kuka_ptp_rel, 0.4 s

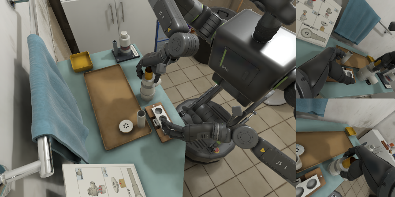R joints 146 30 -114 121 99 -102 145, 445 -174 893, 1 1 -100, 42 -91 0, 45, tips 11 17 124, 24 76 125, 6 77 125, -10 43 56, -22 42 51. L joints 81 58 -77 137 25 -32 132, 456 14 875, 0 -94 -34, -100 0 0, 85, tips 15 3 124, 21 -96 126, 4 -97 126, -13 -97 122, -28 -97 106. Torso joints 123. Base. Camera 714 182 1392, -35 -45 -82, -82 57 4

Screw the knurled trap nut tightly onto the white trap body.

R: PTP_REL {A1 2.62, A2 -3.98, A3 -3.77, A4 -6.51, A5 9.52, A6 -1.29, A7 9.08}
R: GRIP(30.5)
L: PTP_REL {A1 0.04, A2 0.07, A3 0.05, A4 0.15, A5 -0.01, A6 -0.07, A7 0.04}
